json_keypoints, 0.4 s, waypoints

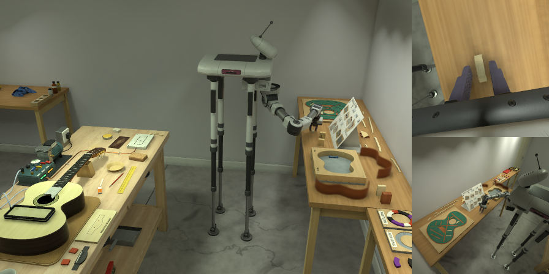R 578 117 25, -2 41 -91, 100 2 -1, 30. Base. Camera 349 -2731 1256, -19 88 -43, 98 21 -1
{"arm": {"points": [580.5, 68.5, 134.7, 553.5, 116.6, 25.2, 603.4, 117.8, 24.8]}, "base": [0.0, 0.0, 0.000]}

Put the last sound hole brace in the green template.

{"arm": {"points": [580.3, 71.1, 129.7, 568.4, 119.6, 20.1, 588.4, 120.1, 19.9]}, "base": [-0.1, 0.0, 0.000]}
